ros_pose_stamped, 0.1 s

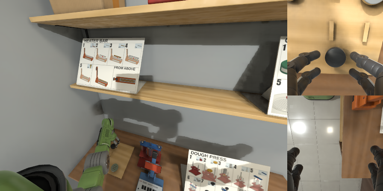R 219 -582 234, 0 0 -100, 100 3 0, 126, tips 18 -74 147, 18 74 147, -18 74 147, -18 -74 147. L 536 459 67, 0 0 -100, -3 100 0, 54, tips 18 35 147, 18 -35 147, -18 -36 147, -18 36 147. Base. Camera 119 28 869, 82 28 -49, 32 -95 0
right_pose: {position: {x: 0.2187, y: -0.5816, z: 0.2335}, orientation: {x: -0.696, y: -0.718, z: 0.000, w: 0.001}}
right_gripper: {position: 0.1261}
right_thumb: {thumb_x: 0.0184, thumb_y: -0.0738, thumb_z: 0.1467}
right_index: {index_x: 0.0184, index_y: 0.0737, index_z: 0.1467}
right_middle: {middle_x: -0.0184, middle_y: 0.0737, middle_z: 0.1467}
right_ring: {ring_x: -0.0184, ring_y: -0.0737, ring_z: 0.1467}
left_pose: {position: {x: 0.5357, y: 0.4589, z: 0.0666}, orientation: {x: 0.014, y: -1.000, z: 0.000, w: 0.001}}
left_gripper: {position: 0.0540}
left_thumb: {thumb_x: 0.0180, thumb_y: 0.0346, thumb_z: 0.1466}
left_index: {index_x: 0.0184, index_y: -0.0354, index_z: 0.1468}
left_middle: {middle_x: -0.0184, middle_y: -0.0363, middle_z: 0.1469}
left_ring: {ring_x: -0.0184, ring_y: 0.0361, ring_z: 0.1468}
base: {forward: 0.0000, left: 0.0000, turn_left: 0.000}

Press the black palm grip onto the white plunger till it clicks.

right_pose: {position: {x: 0.2188, y: -0.5816, z: 0.2336}, orientation: {x: -0.696, y: -0.718, z: 0.000, w: 0.001}}
right_index: {index_x: 0.0184, index_y: 0.0736, index_z: 0.1467}
right_middle: {middle_x: -0.0184, middle_y: 0.0736, middle_z: 0.1467}
left_pose: {position: {x: 0.5348, y: 0.4593, z: 0.0470}, orientation: {x: 0.013, y: -1.000, z: 0.000, w: 0.000}}
left_gripper: {position: 0.0336}
left_thumb: {thumb_x: 0.0180, thumb_y: 0.0228, thumb_z: 0.1466}
left_index: {index_x: 0.0184, index_y: -0.0236, index_z: 0.1468}
left_middle: {middle_x: -0.0184, middle_y: -0.0239, middle_z: 0.1469}
left_ring: {ring_x: -0.0184, ring_y: 0.0242, ring_z: 0.1468}
base: {forward: 0.0001, left: 0.0000, turn_left: 0.000}
